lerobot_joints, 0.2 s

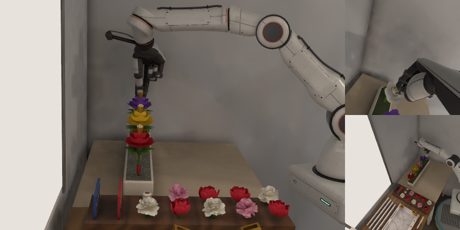R joints 30 39 56 -68 100 59, 597 -463 218, 1 -1 -100, -44 -90 0, 0, tips 21 60 176, 33 73 178, 8 71 176, -14 58 81, -31 58 73. Torso joints 430. Base. Camera 1030 1157 553, -32 -92 -24, -95 31 5
{"j1.pos": 30.0, "j2.pos": 38.7, "j3.pos": 56.0, "j4.pos": -68.3, "j5.pos": 100.3, "j6.pos": 59.0, "grip.pos": 0, "thumb_x.pos": 21.2, "thumb_y.pos": 59.7, "thumb_z.pos": 175.8, "index_x.pos": 33.1, "index_y.pos": 73.1, "index_z.pos": 177.7, "middle_x.pos": 8.2, "middle_y.pos": 71.2, "middle_z.pos": 176.1, "ring_x.pos": -14.0, "ring_y.pos": 58.4, "ring_z.pos": 80.7, "little_x.pos": -30.8, "little_y.pos": 58.3, "little_z.pos": 73.0, "t1.pos": 429.9, "forward.pos": 0.0, "left.pos": 0.0, "turn_left.pos": 0.0}

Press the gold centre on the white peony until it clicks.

{"j1.pos": 30.1, "j2.pos": 39.2, "j3.pos": 56.2, "j4.pos": -68.1, "j5.pos": 100.3, "j6.pos": 59.1, "grip.pos": 0, "thumb_x.pos": 22.6, "thumb_y.pos": 72.8, "thumb_z.pos": 171.4, "index_x.pos": 31.8, "index_y.pos": 67.0, "index_z.pos": 175.2, "middle_x.pos": 8.0, "middle_y.pos": 67.1, "middle_z.pos": 174.3, "ring_x.pos": -15.0, "ring_y.pos": 60.4, "ring_z.pos": 79.7, "little_x.pos": -30.8, "little_y.pos": 59.3, "little_z.pos": 72.0, "t1.pos": 428.9, "forward.pos": -0.1, "left.pos": -0.1, "turn_left.pos": 0.0}
